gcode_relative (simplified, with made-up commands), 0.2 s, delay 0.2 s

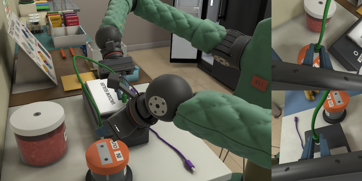R 646 -207 145, 21 74 -64, 96 -29 -2, 15. L 794 -64 167, 31 -70 -64, -92 -38 -3, 15. Camera 1015 383 539, -51 -72 -48, -82 58 -1

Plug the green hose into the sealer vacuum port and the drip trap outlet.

T1 G91 G1 X1.8 Y2.7 Z-0.7 A0.4 B-0.7 C0.3 S0.0
T2 G91 G1 X0.9 Y-1.5 Z-0.1 A-0.7 B0.3 C0.3 S0.1
